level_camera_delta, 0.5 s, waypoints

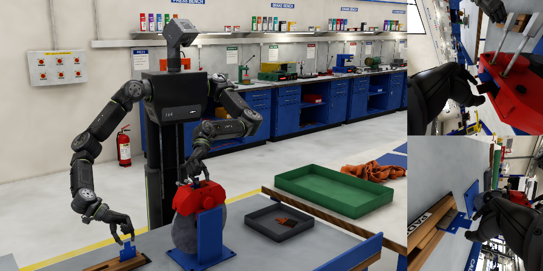R -275 668 1143, 42 70 -57, 81 0 59, 17, tips 13 18 105, 13 60 106, 5 36 63, -8 34 55, -18 33 50. L -13 470 1191, 41 71 -57, 81 0 59, 17, tips 13 -18 105, 12 -60 106, 6 -37 62, -8 -34 55, -18 -33 50. Base. Camera 1526, 0 25 97, 100 2 0

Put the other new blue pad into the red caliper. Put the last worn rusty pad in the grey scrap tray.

R500514500500500500483t501521495i502478494m500500497r500500497l501500498 L500509501500500500483t501486497i503517497m500500498r500500498l500500499 B500500500
